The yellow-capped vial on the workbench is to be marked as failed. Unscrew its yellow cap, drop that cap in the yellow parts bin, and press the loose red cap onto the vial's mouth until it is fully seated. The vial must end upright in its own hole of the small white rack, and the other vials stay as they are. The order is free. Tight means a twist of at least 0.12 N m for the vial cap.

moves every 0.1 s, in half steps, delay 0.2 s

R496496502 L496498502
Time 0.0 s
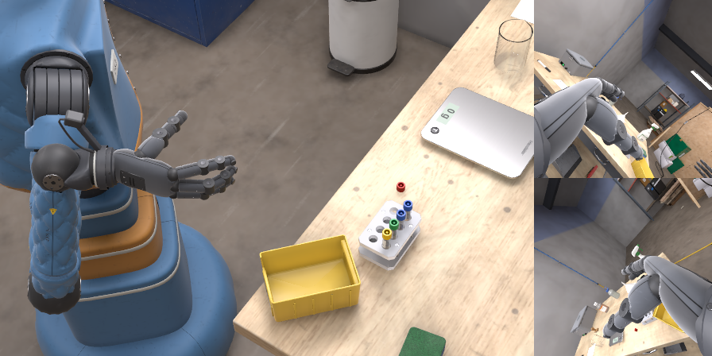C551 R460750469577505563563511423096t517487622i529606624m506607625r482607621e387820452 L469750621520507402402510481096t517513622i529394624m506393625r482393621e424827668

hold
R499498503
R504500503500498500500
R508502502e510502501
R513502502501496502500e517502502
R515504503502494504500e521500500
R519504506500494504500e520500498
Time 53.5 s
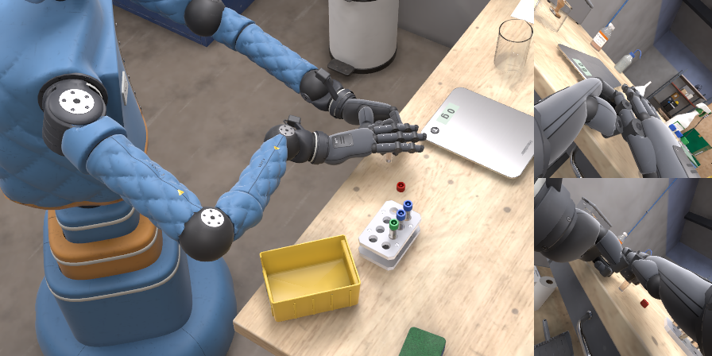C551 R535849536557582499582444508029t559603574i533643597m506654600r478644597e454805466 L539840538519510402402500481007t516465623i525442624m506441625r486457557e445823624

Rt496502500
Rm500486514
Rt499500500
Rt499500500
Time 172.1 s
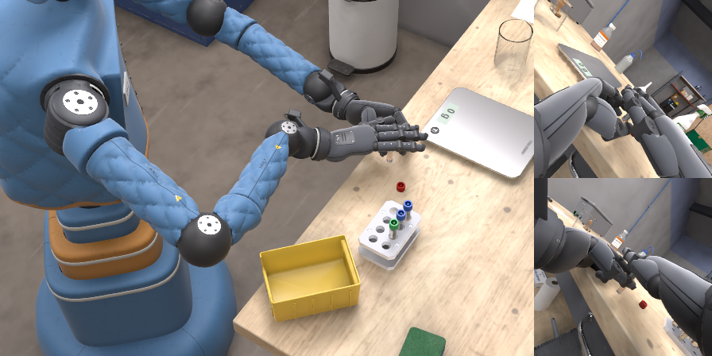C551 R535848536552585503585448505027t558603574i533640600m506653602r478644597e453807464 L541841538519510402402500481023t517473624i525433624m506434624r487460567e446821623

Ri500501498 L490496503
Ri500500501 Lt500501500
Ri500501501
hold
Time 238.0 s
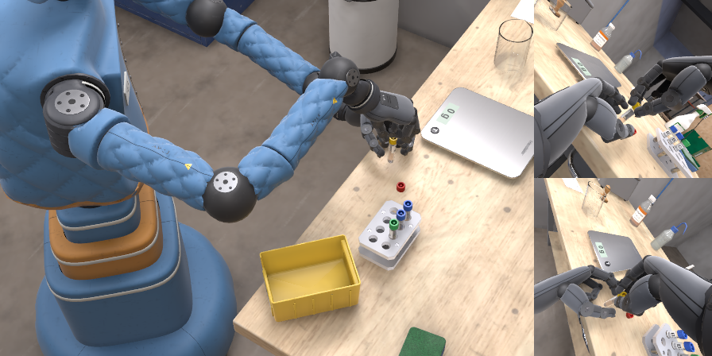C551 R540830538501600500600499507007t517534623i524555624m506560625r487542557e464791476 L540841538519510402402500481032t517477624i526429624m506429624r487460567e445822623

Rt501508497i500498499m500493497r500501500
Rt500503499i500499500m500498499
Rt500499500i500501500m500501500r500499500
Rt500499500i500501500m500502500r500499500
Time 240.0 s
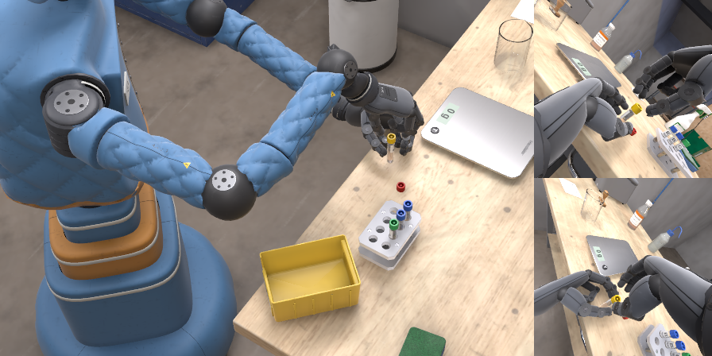C551 R540824538505600500600495507030t517523623i526570624m506571625r487540566e464790475 L540841538519510402402500481025t517473623i526431624m506431624r487460566e445822623

R487502498503500471500 Lt500497500i500502500m500502500r500500499
R486502499501500468500 Lt499507502i500499501m500499502r500500501
R487504500501500468500 Lm500499501r500500501
R488504499503500469500
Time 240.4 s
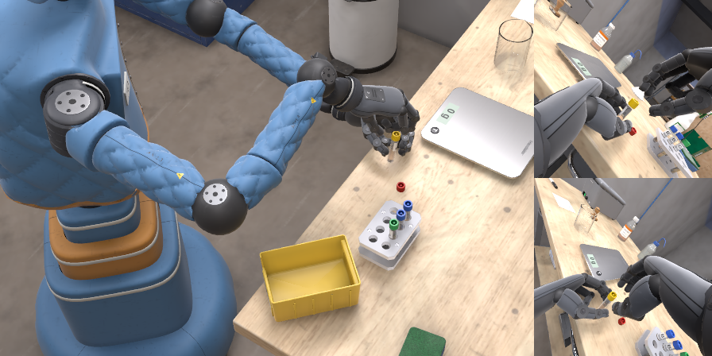C551 R539824537523597501597477506031t517523623i526570624m506571625r487540566e460792470 L540841538519510402402500481019t517468623i525433624m506433624r487460566e445822623

R488502499503500471500e483516482 Lt500502500
R488500499501500477500
R491500500502500483500
R494500501501500488500
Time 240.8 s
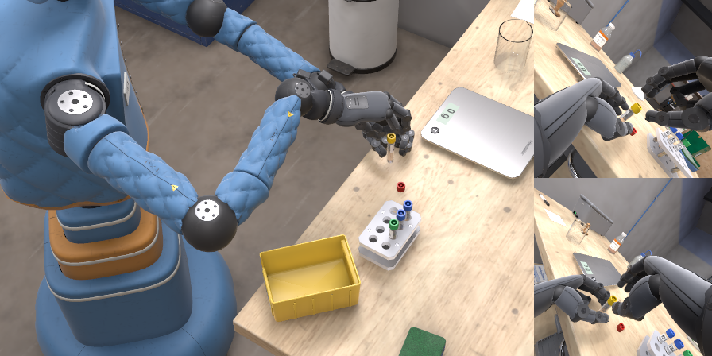C551 R537824536546589503589454506031t517523623i526570624m506571625r487540566e455797464 L540840538519510402402500481025t516474624i525433625m506432625r487460567e445822623

hold
R496498502501500497500
hold
hold
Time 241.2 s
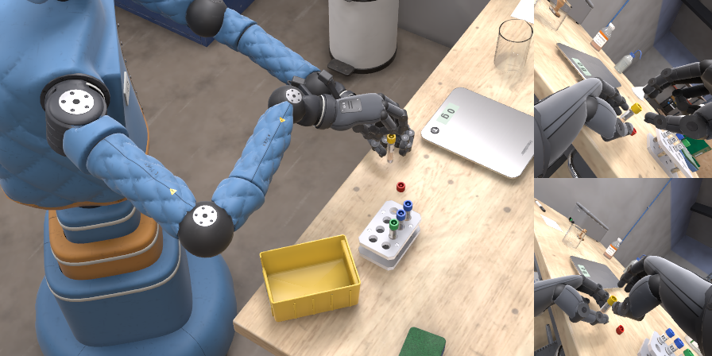C551 R537825536551586503586449505031t517523623i526570624m506571625r487540566e454798463 L540841538519510402402500481025t516474624i525433625m506432625r487460567e445822623

hold
Ri500501500
Rt515505501i501511501m500504501r500500502
Rt540525493i503535497m500525504r500499516
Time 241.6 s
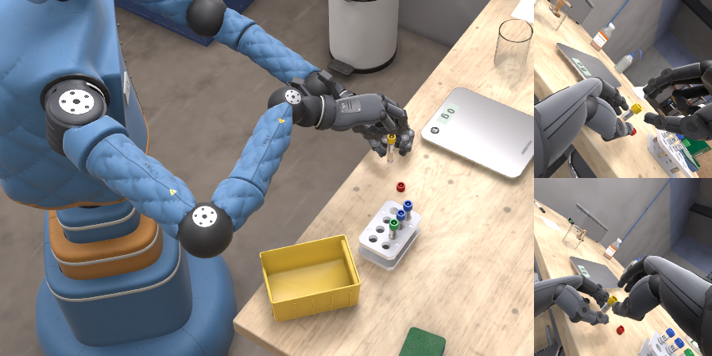C551 R537825536551586504586449505031t517523623i526570624m506571625r487540566e454798463 L540841538519510402402500481025t516474624i525433625m506432625r487460567e445822623

Rt550545477i506556484m500556496r499526546
Rt534558462i506553476m500569479r494576545
Rt500557458m500547478r492596514
Rm500521485r493571486
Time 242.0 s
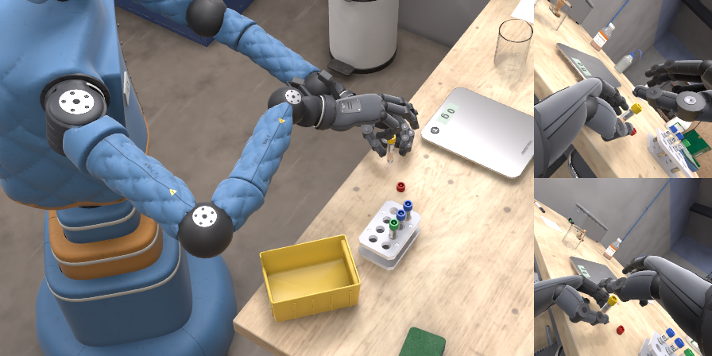C551 R537825536551586504586449505044t572566602i531626612m506627622r485569616e454798463 L540841538519510402402500481025t516474624i525433625m506432625r487460567e445822623

Rt487517488i501508492m500509491
Rt493505497m500507493r499510491
R498500501r499506493
R498514501 L494496506
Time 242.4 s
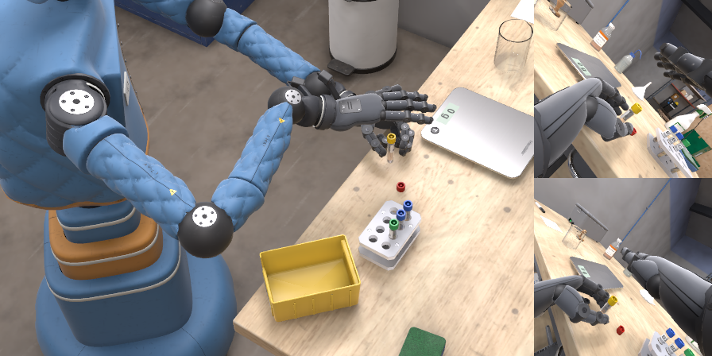C551 R537825537551586504586449505027t560602575i533641599m506650605r479639603e454798463 L540841538519510402402500481025t516474624i525433625m506432625r487460567e445822623

R498532501 L493496508
R498544501 L493496508
R498548501
R496548502
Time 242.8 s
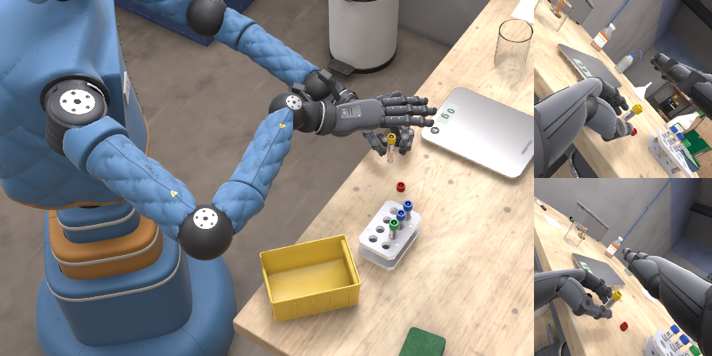C551 R537830536551586504586449505029t558603574i533643596m506653601r478644597e454800463 L540841539519510402402500481025t516474624i525433625m506432625r487460567e445822624

R497546504e504514507
R497542504e504514507
R498534501
R498526501498500501500
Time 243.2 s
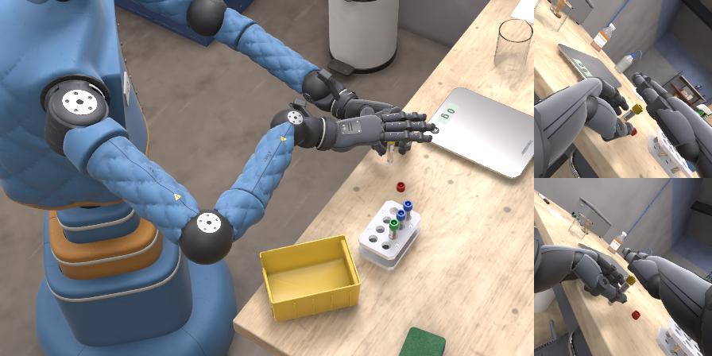C551 R537841536551586503586449505029t558603574i533643596m506653601r478644597e453804464 L540841539519510402402500481025t516474624i525433625m506432625r487460567e445823625

R496516502
R496508502
hold
hold
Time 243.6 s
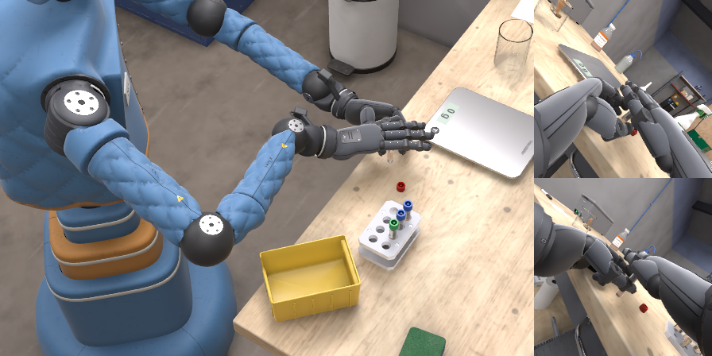C551 R537847537551586503586449506029t558603574i533643596m506653601r478644597e453807465 L540841539519510402402500481025t516474624i525433625m506432625r487460567e445823625

hold
R496498502
R496502502
R498506501
R498508501
R496508502
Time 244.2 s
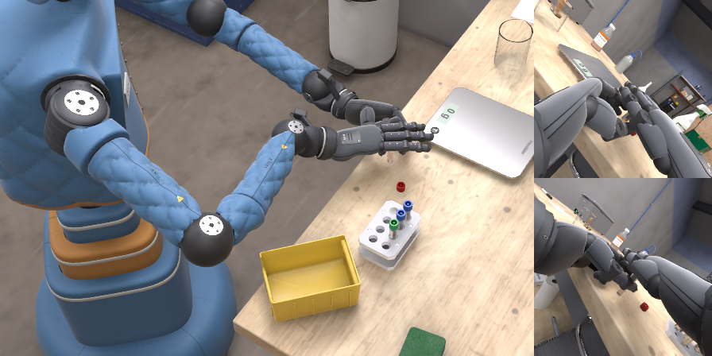C551 R537848537551586503586449506029t558603574i533643596m506653601r478644597e453808465 L540841539519510402402500481025t516474624i525433625m506432625r487460567e445823625

R496508502
R498508501500500500500i500499501
Rm500500499
Ri500498502
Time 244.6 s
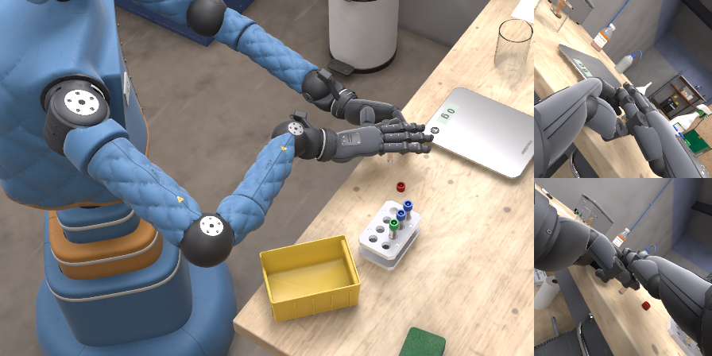C551 R537849537551586503585448506029t558603574i533644595m506653601r478644597e453809465 L540840539519510402402500481025t516474624i525433625m506432625r487460567e445823625

Rm500499500
Ri500500501m500498502
hold
Ri500499501m500498502
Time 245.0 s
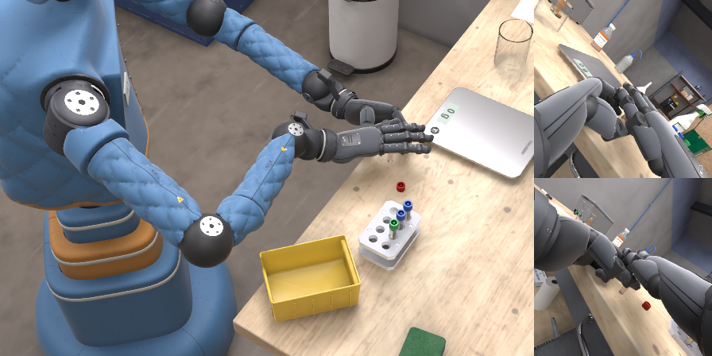C551 R537849537552586503585448505029t558603574i533643596m506653601r478644597e453809465 L540841539519510402402500481025t516474624i525433625m506432625r487460567e445823625

Rm500498502
hold
hold
Rm500499501
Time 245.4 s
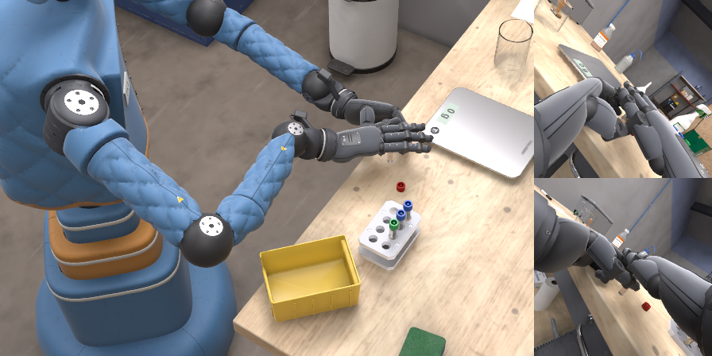C551 R538848537552585503585448505027t558603574i533644596m506650604r478644597e453809465 L540840539519510402402500481025t516474624i525433625m506432625r487460567e445823625

Rm500499501
Rm500499501
Rm500499501
hold
Rm500499501
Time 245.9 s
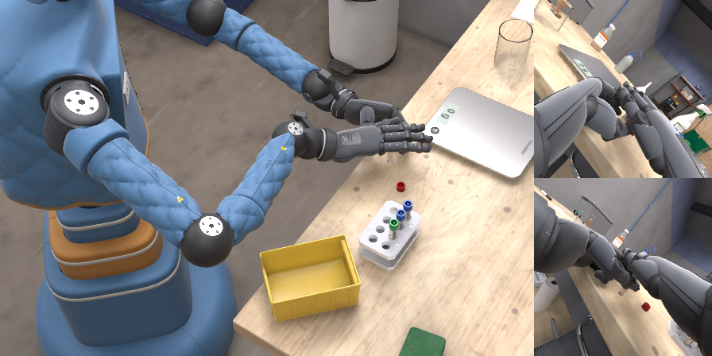C551 R538848537552585504585448505026t558603574i533643596m506649605r478644597e453809465 L540840539519510402402500481025t516474624i525433625m506432625r487460567e445823625

hold
hold
R497518499
R496524497m500499501
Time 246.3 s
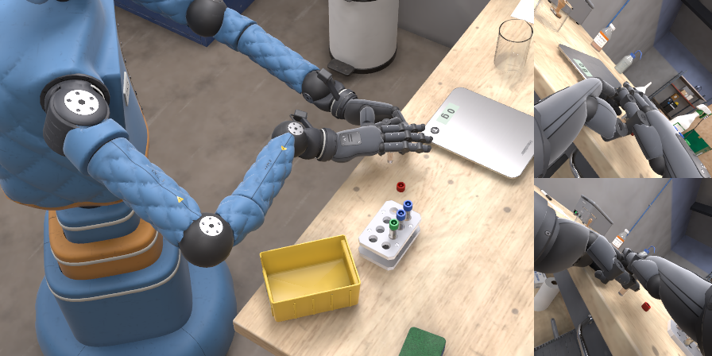C551 R538848537552585504585448505026t558603574i533643597m506648606r478644597e453809465 L540840539519510402402500481025t516474624i525433625m506432625r487460567e445823625

R495528498
R495532498
R496536497
R496532500m500498502
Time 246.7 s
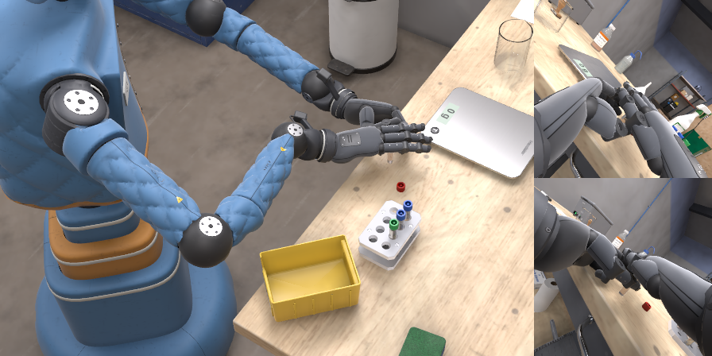C551 R538849537553585504585447505026t558603574i533644596m506647606r478644597e453809465 L540840539519510402402500481025t516474624i525433625m506432625r487460567e445823625

hold
R494532501i500501498
hold
Rm500497504
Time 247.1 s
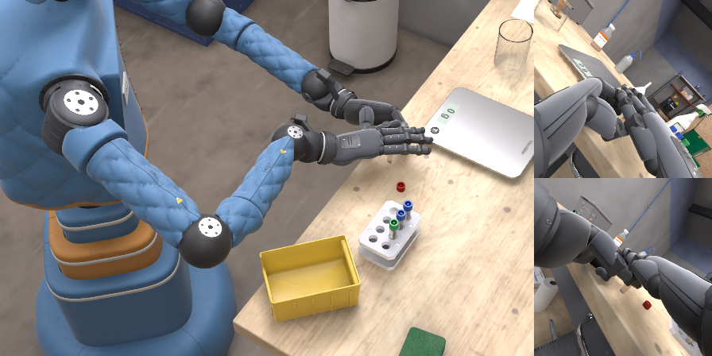C551 R538850536554584503584446505026t558603574i533641599m506651602r478644597e453810466 L540840539519510402402500481025t516474624i525433625m506432625r487460567e445823624

hold
Rm500498503
R495530503i500502498
R494528506
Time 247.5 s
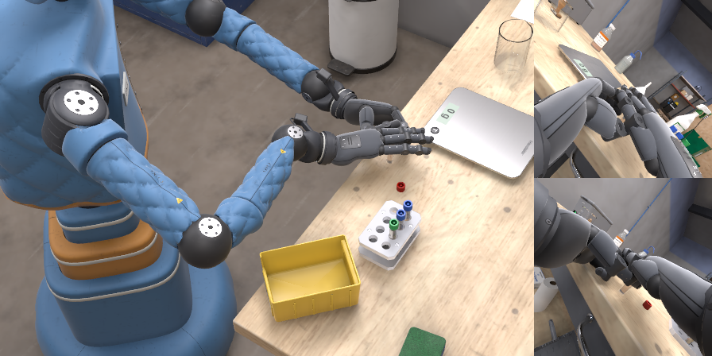C551 R538850536554584503584446505027t558603574i533640600m506652601r478644597e453810466 L540840539519510402402500481025t516474624i525433625m506432625r487460567e446823624

R492524507m500496504
R492520507
R494516506m500498502
R494510506
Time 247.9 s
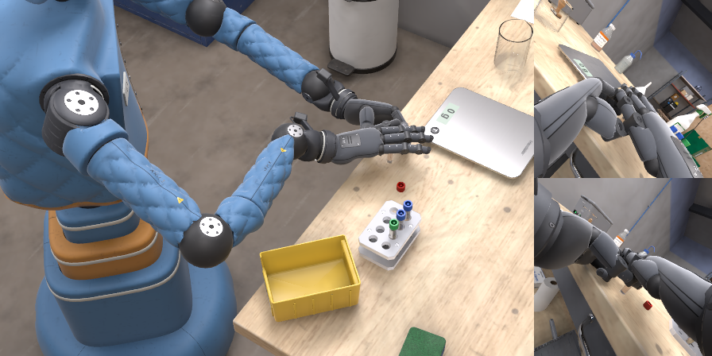C551 R538850537553585503585447505028t558603574i533642598m506652601r478644597e453810466 L540840539519510402402500481025t516474624i525433625m506432625r487460567e446823624

R496506505
R496500505
R495496503
R496492502m500499501
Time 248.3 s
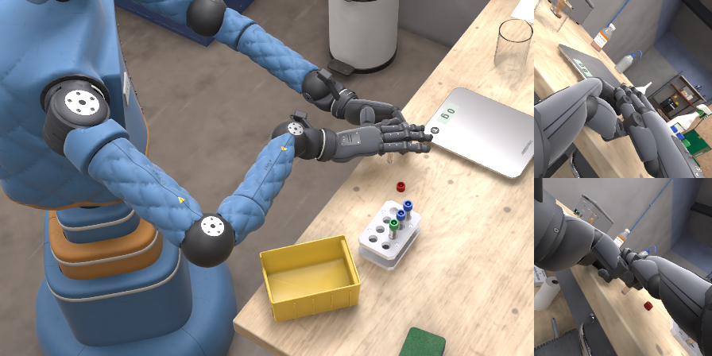C551 R537849538552585503585448506028t558603574i533642598m506652601r478644597e453810466 L540840539519510402402500481025t516474624i525433625m506432625r487460567e446823625

R496488502e503490501
R496484502e504486500
R498482501
R498482501
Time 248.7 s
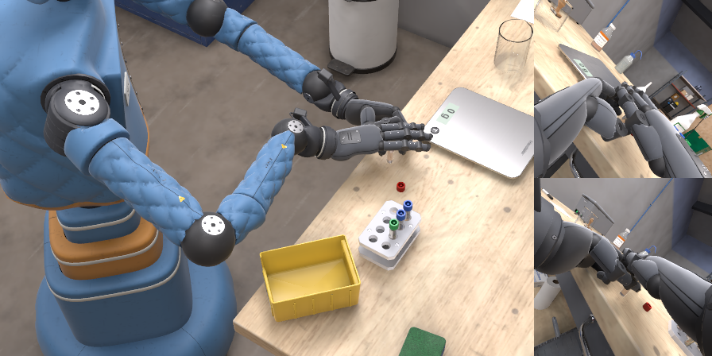C551 R537848538551586503586449506027t558603574i533642598m506651602r478644597e454809466 L540840539519510402402500481025t516474624i525433625m506432625r487460567e445823625

R498480501
R497482499
R498484496
R498488496
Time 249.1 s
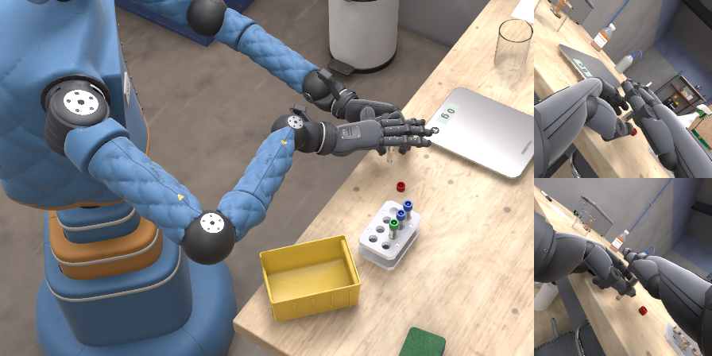C551 R537845538551586503586449506027t558603574i533642598m506651602r478644597e454807465 L540840539519510402402500481025t516474624i525433625m506432625r487460567e445823625

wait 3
Ri500503497m500502499
hold
Rm500501500
hold
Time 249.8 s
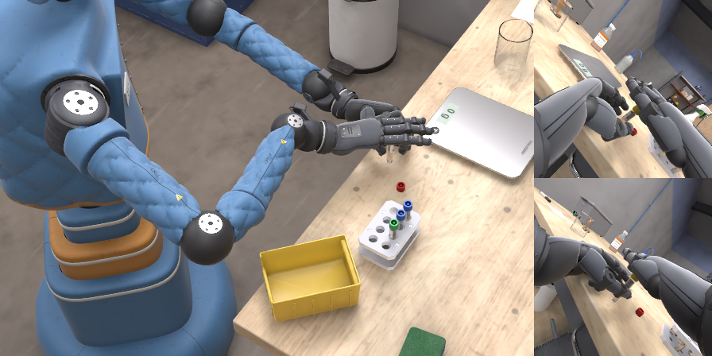C551 R537843537551586503586449506028t558603574i533642597m506652602r478644597e454806465 L540840539519510402402500481025t516474624i525433625m506432625r487460567e445823625

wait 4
R498496501
R498498501
R497502504504500500500
R496508505507500501500
R496510502507500501500
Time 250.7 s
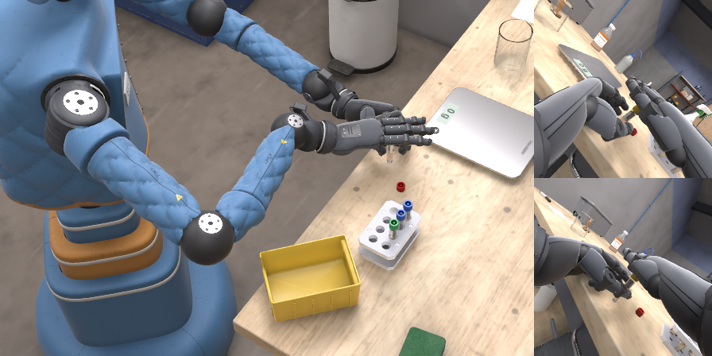C551 R537843537551586503586449506029t558603574i533643596m506653602r478644597e454806465 L540841539519510402402500481025t516474624i525433625m506432625r487460567e445823625

R497510504507500501500
R497506504
R497504504
R496502502
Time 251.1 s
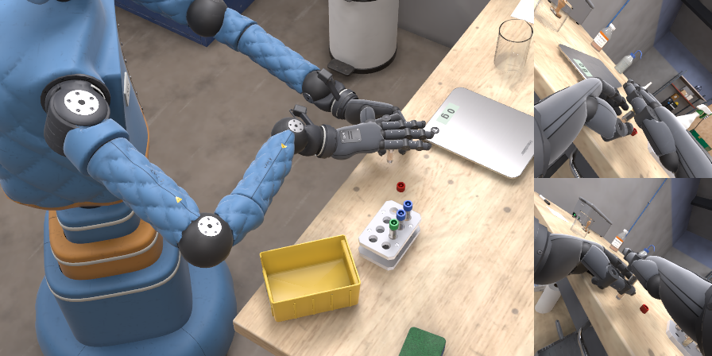C551 R537846537551586508586449503029t558603574i533643596m506653602r478644597e453807464 L540841539519510402402500481025t516474624i525433625m506432625r487460567e445823625

hold
hold
hold
R498498505506500499500
R498498508512500501500
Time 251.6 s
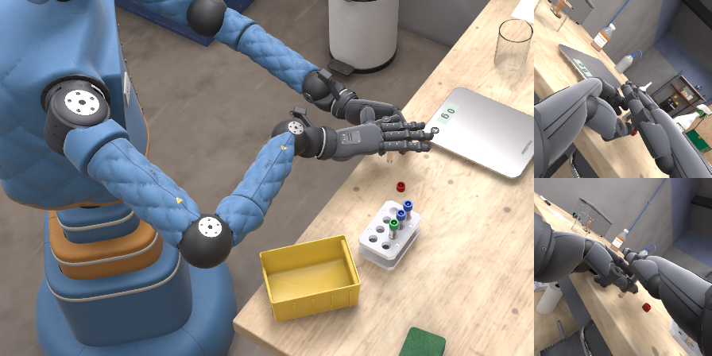C551 R537847538551586508586449503029t558603574i533643596m506653602r478644597e453808465 L540841539519510402402500481025t516474624i525433625m506432625r487460567e445823625

R498498508512500501500
R497498506509500500500
R497504504
R498508501
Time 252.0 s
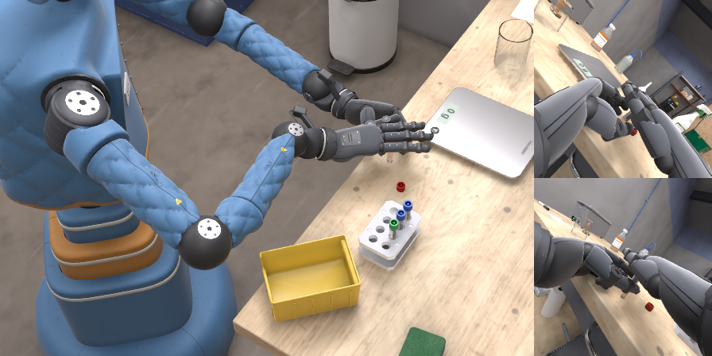C551 R537847539550585515586449499029t558603574i533643596m506653602r478644597e452809464 L540841539519510402402500481025t516474624i525433625m506432625r487460567e445823625

R498518501
R496526502i500499500
R496534500i500499500
R496540497
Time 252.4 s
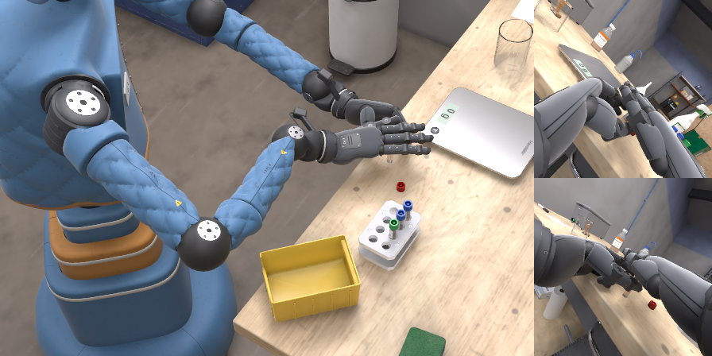C551 R537848539551585516586449498029t558603574i533644595m506653602r478644597e452810464 L540840539519510402402500481025t516474624i525433625m506432625r487460567e445823625

R496542497i500499501m500499501 L498498501
hold
hold
Ri500497502
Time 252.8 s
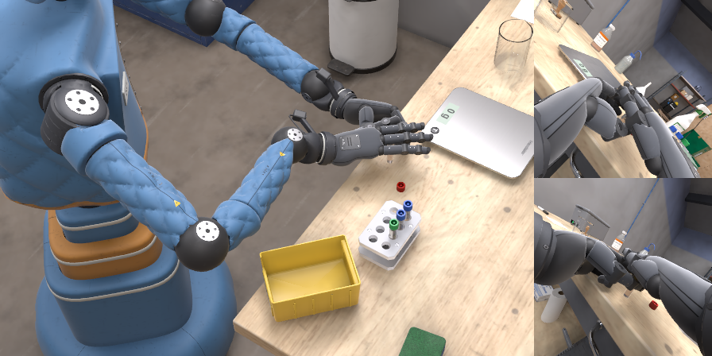C551 R538849540553583516584446498030t558603574i534645594m506654600r478644597e452811465 L540840539519510402402500481025t516474624i525433625m506432625r487460567e445823624

Ri500497502m500498503 Lt500497500i500504500m500504500
R493544499500500509500i500497503 L500498500t500495500i499506500m500506500
R493546499502500508500i500497502m500497504 L501498497t500495500i499506500m500506500
R493550499503500510500i500498501m500497503 Lt500495500i499506500m500506500
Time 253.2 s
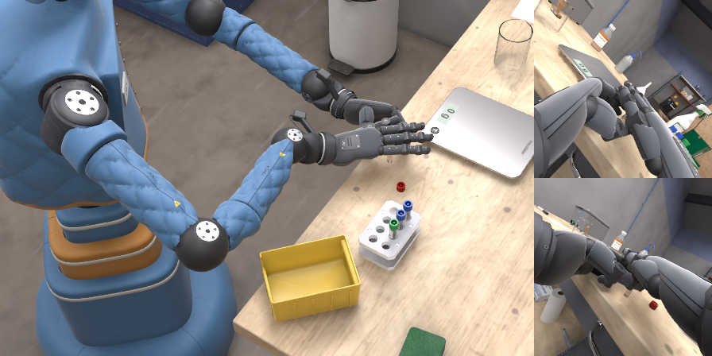C551 R538849540553583516584446498030t558603574i534645594m506654600r478644597e452812465 L540840539519510402402500481024t516473624i525433625m506433625r487460567e446822624

R493552499i500498500 L500496500t501500500i499506500m500506500
R492554498i500499500m500496504 Lt500501500i499507500m500506500
R495552498500500509500i500499499e501508506 Lt501494498i500504498m500503498
Ri500498500m500496505 Lt502480494i499508496m500507496r500500498
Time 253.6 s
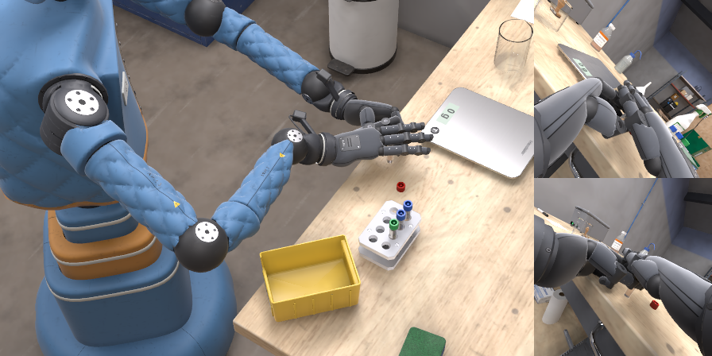C551 R537849540553583517584446497031t558603574i534645593m506655599r478644597e451812465 L540840539519510402402500481012t517470624i525441626m506441626r487460567e446822623

Ri500497502m500497504 Lt504469488i499513494m500512493r500500497
Ri499496504 Lt504468486i499516493m500514492r500500497
Ri499496506m500496505 Li499517493m500515492r500500497
Ri499496507m500496506 Lr500500497
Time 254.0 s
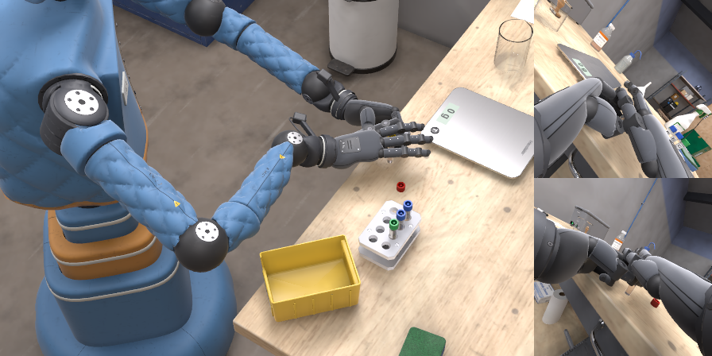C551 R538850540554583518584446497031t558603574i534646589m506655599r478644597e451812465 L540840538519510402402500481008t517466623i524442625m506442625r487460565e446821623

Rm500495506 L500498504r500500497
Ri499495507m500494507 Lr500500497
R494550494493492508500i499495508
R493552488486480508500i499494508 Lr500499497
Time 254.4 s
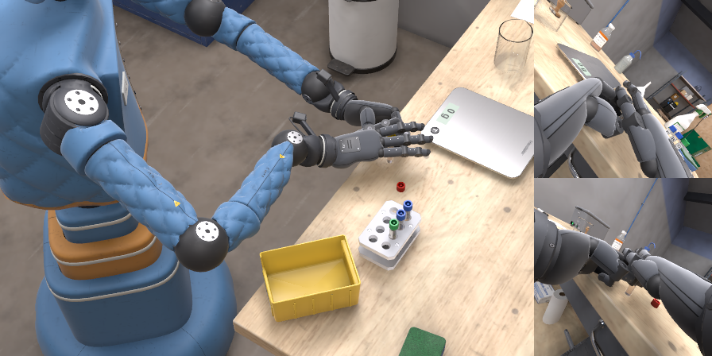C551 R538850540553583518584446497030t558603574i534646590m506654601r478644597e451812465 L540840538519510402402500481007t516465623i524443625m506442624r487460561e446821623

R494554481483464507500i499494509
R497556479486450508500
R499558478491442509500i499493510m500499502 Lt505472487m500516492r500499499
R500558475494440510500m500500501
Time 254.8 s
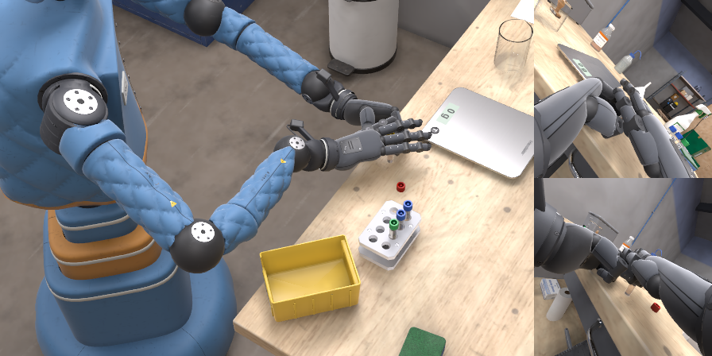C551 R537850539552583520582445515029t558603574i534646591m506651604r478644597e450809462 L540840538519509402402500481005t516465623i524444624m506442624r487459558e446821623

R502558474496444509500 Lt504477489m500516491r500499499
R506558474499450510500i499491512m500499501
R505556477499460510500i499490513e529484525 Lt504481491i499514494m500514492
R501500502500500500500 L501500502500500500500
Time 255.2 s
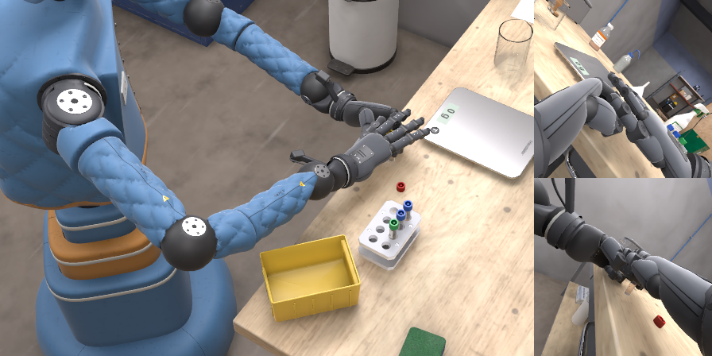C551 R537850539540584537566446552030t558603574i534647590m506652603r478644597e449799459 L539840537518509402402500481000t516457620i524447623m506446623r487458557e446821622

R500500500500502500500i498485518 Lt504479490m500513493
R499506498i498487514m500502497 Li499512495m500510495
Ri499491508 L497498506
Ri499494505m500503496 Lt505479490i499513495
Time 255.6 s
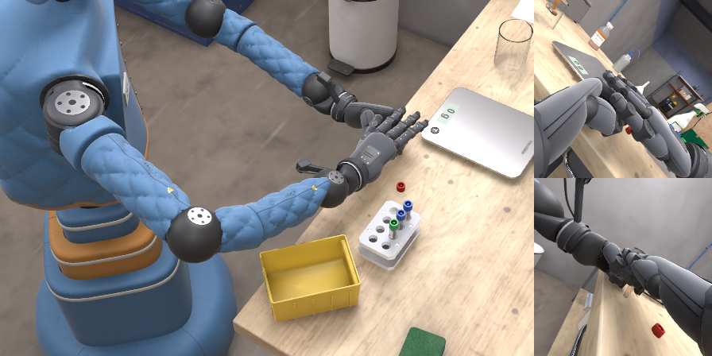C551 R538848539535583544556444561025t558603574i533640601m506649606r478644597e451795460 L540840536518509402402501482000t516456620i524448623m506450622r486458556e446821622

Ri500497502m500503495 L495496503
Rm500504494 Lt504479490i499514494m500510495
Ri500498502m500504494 Lt504478490
Ri500498502m500503493 Li499515493
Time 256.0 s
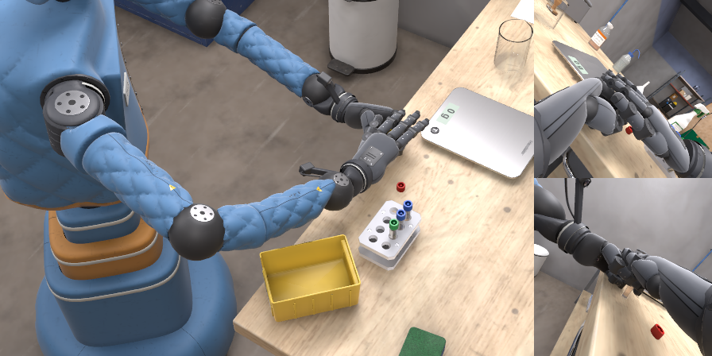C551 R538848539534583544556444561024t558603574i533637603m506649606r478644597e451795460 L540840536519509402402500481000t516455620i524448624m506450622r486458556e445821621

Ri499497503m500504493 Lt505478489m500510494
Ri500497502m500504492 L495496503500500500500t505477489m500511494
Ri500498502m500501500
Ri500499501 Lt504478488m500510494
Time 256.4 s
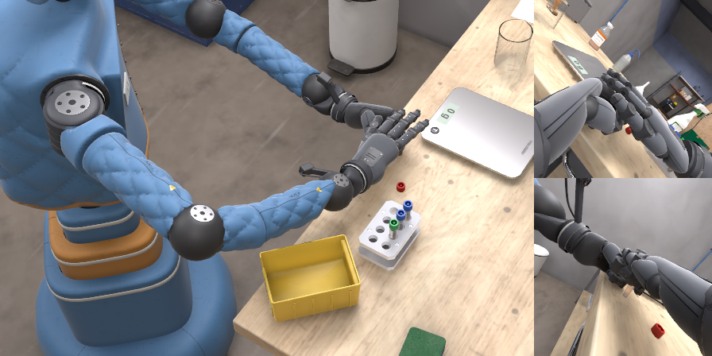C551 R538848539534583544556444561026t558603574i533638601m506654599r478644597e451795460 L540840536519509402402500481000t516455621i524448624m506450623r486458556e445821621

Ri500501499 Li499515494
Rm500498502 Lt502486493i499509497m500506497
R499508498 Lt500498498i500501500m500501500
R499510498 Lt500503499i500497500m500498501
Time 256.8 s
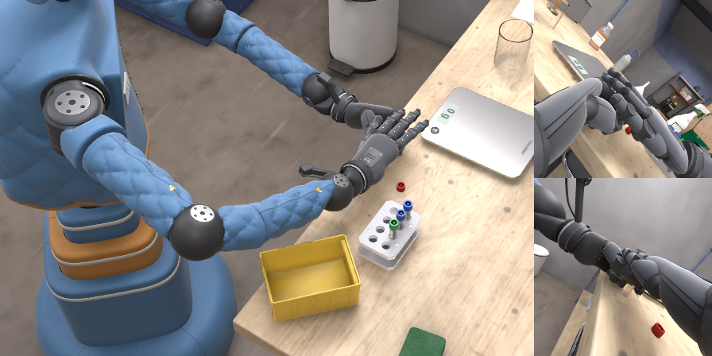C551 R538849539534583544556445561028t558603574i533640599m506654600r478644597e451795460 L540840536519509402402500481000t516455621i524448624m506450623r486458556e445821621

R499510498i500499501 Lt500503499i500497500m500497500
R500512496i500499501 Lt500503500i500497500m500496500
R503512494m500499502 L497498506t499503500i500497500m500496500
R503512494 L498500513t500510502i501492500m500489501r500501504
